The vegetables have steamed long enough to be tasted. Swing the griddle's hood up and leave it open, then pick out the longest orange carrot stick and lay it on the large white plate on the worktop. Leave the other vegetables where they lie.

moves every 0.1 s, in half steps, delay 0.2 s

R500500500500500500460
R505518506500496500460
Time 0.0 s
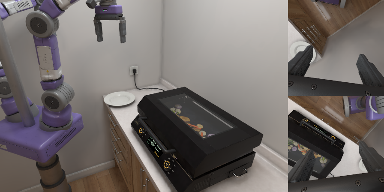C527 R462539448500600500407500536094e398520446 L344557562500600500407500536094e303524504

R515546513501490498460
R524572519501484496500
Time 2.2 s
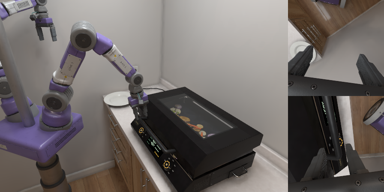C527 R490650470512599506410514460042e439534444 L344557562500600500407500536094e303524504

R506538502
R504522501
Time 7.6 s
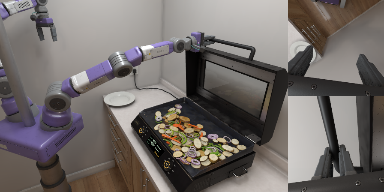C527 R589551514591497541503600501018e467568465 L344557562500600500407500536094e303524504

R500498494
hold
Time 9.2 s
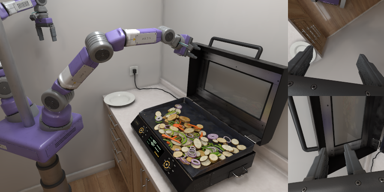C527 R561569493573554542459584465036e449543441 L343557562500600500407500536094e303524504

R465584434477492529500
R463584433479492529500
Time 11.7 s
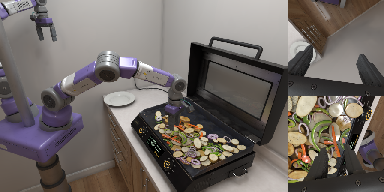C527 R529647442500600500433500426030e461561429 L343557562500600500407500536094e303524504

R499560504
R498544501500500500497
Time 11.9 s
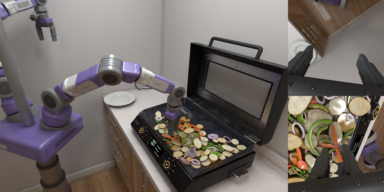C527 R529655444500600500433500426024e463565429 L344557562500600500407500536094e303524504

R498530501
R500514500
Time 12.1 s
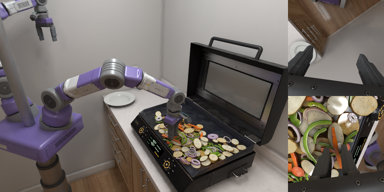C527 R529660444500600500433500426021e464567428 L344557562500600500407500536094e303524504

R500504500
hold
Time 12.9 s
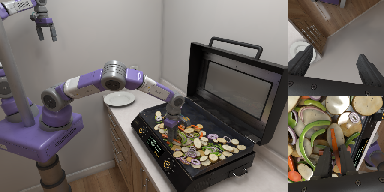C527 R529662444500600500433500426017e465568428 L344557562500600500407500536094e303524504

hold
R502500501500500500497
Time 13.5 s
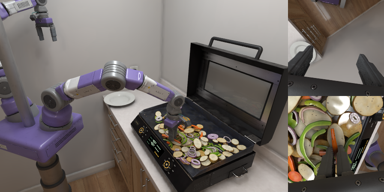C527 R529662444500600500433500426009e465569428 L344557562500600500407500536094e303524504

R500484500
R500470500
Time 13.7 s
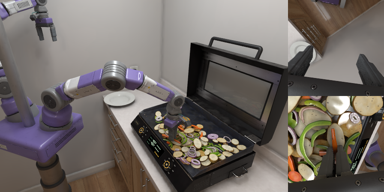C527 R529662444500600500433500426009e465568428 L344557562500600500407500536094e303524504

R497458503
R493448509
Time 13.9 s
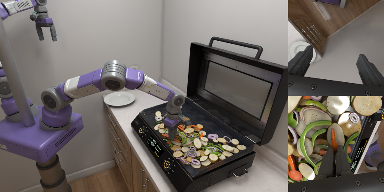C527 R529660444500600500433500426009e464567428 L344557562500600500407500536094e303524504

R492448512
R494456513
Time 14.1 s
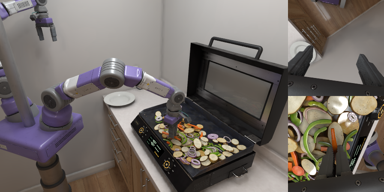C527 R529655444500600500433500426009e462563429 L344557562500600500407500536094e303524504

R498476508
hold
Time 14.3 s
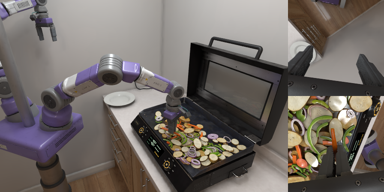C527 R528648446500600500433500426009e461560430 L343557562500600500407500536094e303524504

R500500500
hold
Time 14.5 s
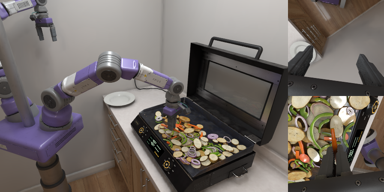C527 R528647446500600500433500426009e461560430 L343557562500600500407500536094e303524504

R496500507
R483500530502498499500
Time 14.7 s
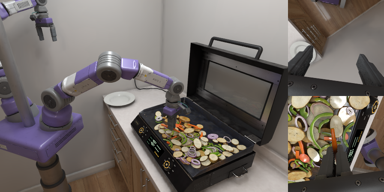C527 R528647446500600500433500426009e461560430 L344557562500600500407500536094e303524504

R469502556503496497500
R458502580503494497500
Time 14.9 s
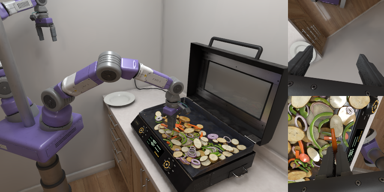C527 R527647448500600500433500426009e460558431 L344557562500600500407500536094e303524504

R451500592505492497500
R448500595505492497500
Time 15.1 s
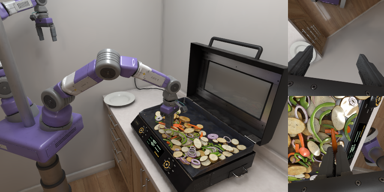C527 R522648458501600502435502424009e458555433 L344557562500600500407500536094e303524504

R448502595504492499500
R449502598504492499500e497490524
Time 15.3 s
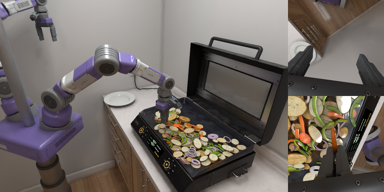C527 R517648466502600503437504423009e457552436 L344557562500600500407500536094e303524504

R449502598505492497500
R447502597507492498500
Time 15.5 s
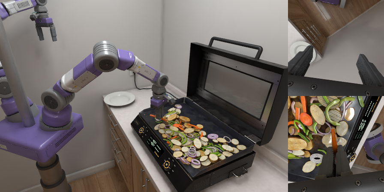C527 R512648476503600505439505421009e456550439 L343557562500600500407500536094e303524504

R447502597507492498500
R447502597505492497500
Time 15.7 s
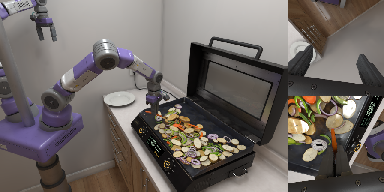C527 R506648487504600507442508419009e456549443 L344557562500600500407500536094e303524504

R448502595505492497500
R448502595505492497500
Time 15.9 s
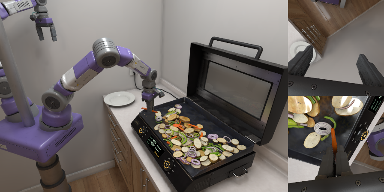C527 R499648501505599510445511417009e456549447 L343557562500600500407500536094e303524504

R448502595504492499500
R447504597504492499500
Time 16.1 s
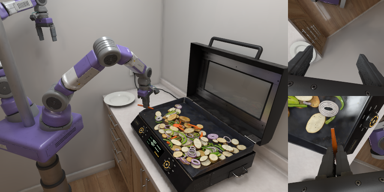C527 R493649512506599511448513416009e456549452 L344557562500600500407500536094e303524504

R447510597505492497500
R450514596507492498500
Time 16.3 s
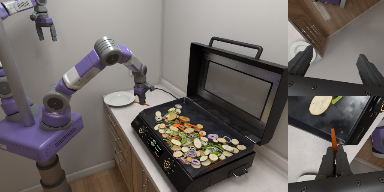C527 R489649520505599513450514415009e457551458 L343557562500600500407500536094e303524504

R450518594507492498500
R449524591505492497500e505532562
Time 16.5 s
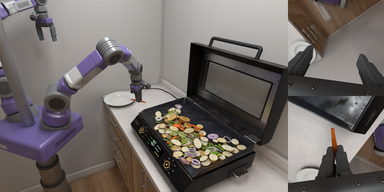C527 R482651533506599516453517413009e458553464 L344557562500600500407500536094e303524504

R449530591505492497500e503538568
R451534592505492497500e498540570
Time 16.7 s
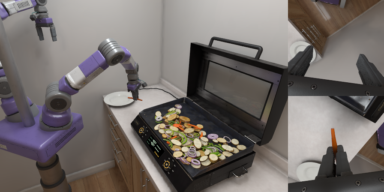C527 R477652541506598517455518412009e458556471 L344557562500600500407500536094e303524504

R451538592505494497500
R451542590505494497500
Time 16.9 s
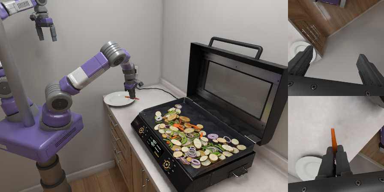C527 R472656551507598519458520411009e458561479 L344557562500600500407500536094e303524504

R452542588505492497500
R452542586505492497500
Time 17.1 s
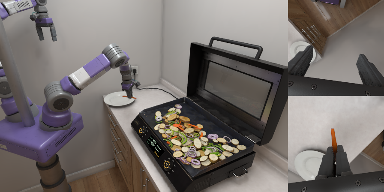C527 R465662564507598521461522411009e457566488 L344557562500600500407500536094e303524504

R452542588505494497500
R452542588505494497500
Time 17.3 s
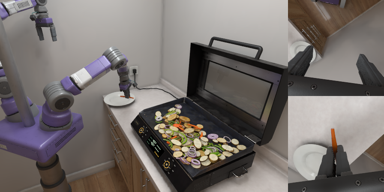C527 R461665572507597522463523410009e454572496 L344557562500600500407500536094e303524504

R452542588505492497500
R454544589507492498500
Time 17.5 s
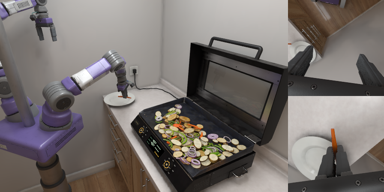C527 R456670581508597524466525409009e450578504 L344557562500600500407500536094e303524504

R455546585507494498500
R460548574505494497500
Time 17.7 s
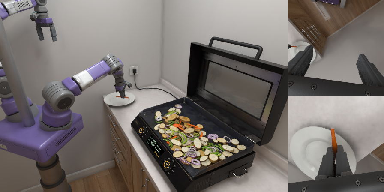C527 R451675591508596526469527409009e445586511 L344557562500600500407500536094e303524504

R467548563503494497500
R477548545503496497500
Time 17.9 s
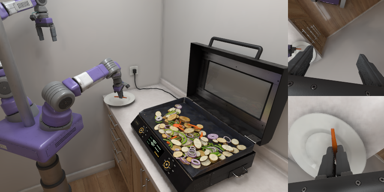C527 R446680600508596528471529409009e439595518 L344557562500600500407500536094e303524504

R486546527
R496538513
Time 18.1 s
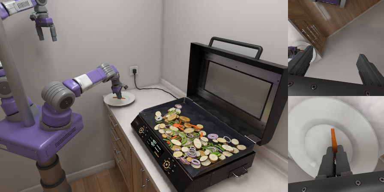C527 R442687608509595529474530408009e433603522 L343557562500600500407500536094e303524504

R501528504502500501500
R502514501
